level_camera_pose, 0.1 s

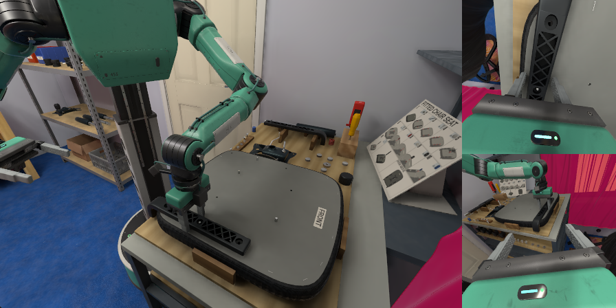R -488 295 454, 96 26 -7, -8 1 -100, 110. L -106 435 392, 1 100 -1, 51 0 86, 54. Base. Camera 523, -1 51 86, 100 1 0
R378574364596526493492501400110 L473609348501600499551500586054 B500500500

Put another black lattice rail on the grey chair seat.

L473607348
